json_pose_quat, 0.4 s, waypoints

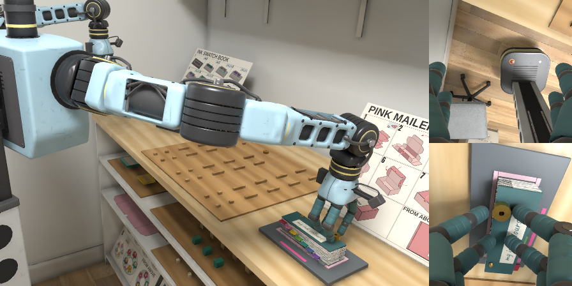R 338 -631 66, 1 9 -100, -98 18 1, 24, tips 18 -20 131, 19 20 131, -19 12 129, -19 -13 129. L 416 222 237, 0 0 -100, 0 -100 0, 112, tips 19 66 131, 19 -66 131, -19 -66 131, -19 66 131. Base. Camera -401 -877 538, 74 56 -36, 62 -79 4
{"right": {"position": [0.338, -0.631, 0.066], "rotation": [0.031, -0.640, 0.767, 0.030], "gripper": 0.024, "thumb": [0.018, -0.020, 0.131], "index": [0.019, 0.020, 0.131], "middle": [-0.019, 0.012, 0.129], "ring": [-0.019, -0.013, 0.129]}, "left": {"position": [0.416, 0.222, 0.237], "rotation": [0.000, -1.000, 0.000, 0.001], "gripper": 0.112, "thumb": [0.019, 0.066, 0.131], "index": [0.019, -0.066, 0.131], "middle": [-0.019, -0.066, 0.131], "ring": [-0.019, 0.066, 0.131]}, "base": [0.000, 0.000, 0.000]}

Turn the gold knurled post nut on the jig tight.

{"right": {"position": [0.334, -0.631, 0.066], "rotation": [0.028, -0.714, 0.699, 0.033], "gripper": 0.027, "thumb": [0.018, -0.021, 0.131], "index": [0.019, 0.021, 0.131], "middle": [-0.019, 0.020, 0.131], "ring": [-0.019, -0.021, 0.131]}}
